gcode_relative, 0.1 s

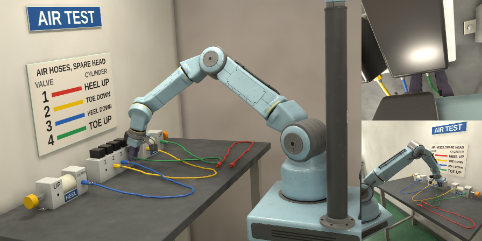R 725 -57 868, 34 -3 -94, 0 -100 3, 20. Base. Camera -246 1396 1346, 45 -87 -20, -89 -45 -7

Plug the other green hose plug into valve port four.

G91 G1 X-0.1 Y1.8 Z-0.5 A0.0 B0.0 C0.0 S27.5
